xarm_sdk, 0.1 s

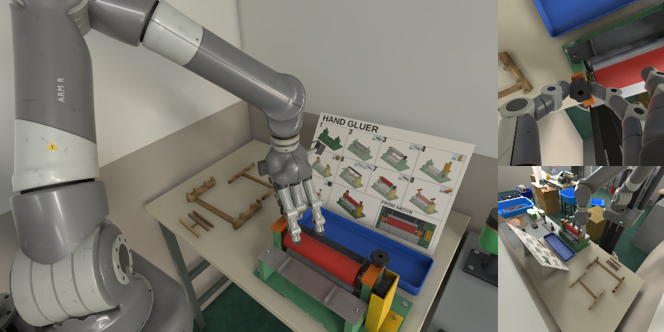R 480 -82 1030, 0 0 -100, -52 -85 0, 28, tips 0 -27 175, 30 94 176, 0 24 177, -30 95 176. Base. Camera 16 -368 1518, 64 54 -55, 59 -80 -10
arm.set_servo_cartesian([479.9, -82.2, 1029.5, -179.9, -0.1, -31.3])
arm.set_gripper_position(157)
arm.move_thumb(0.0, -27.4, 175.5)
arm.move_index(30.3, 94.4, 176.5)
arm.move_middle(0.0, 24.1, 177.2)
arm.move_ring(-30.3, 94.7, 176.3)
base.move(0.0, 0.0, 0.0)

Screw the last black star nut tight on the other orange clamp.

arm.set_servo_cartesian([477.8, -82.3, 1029.0, -179.9, -0.1, -57.9])
arm.set_gripper_position(71)
arm.move_thumb(0.0, -6.1, 168.0)
arm.move_index(30.3, 95.0, 176.1)
arm.move_middle(0.0, -8.0, 163.3)
arm.move_ring(-30.3, 95.2, 176.3)
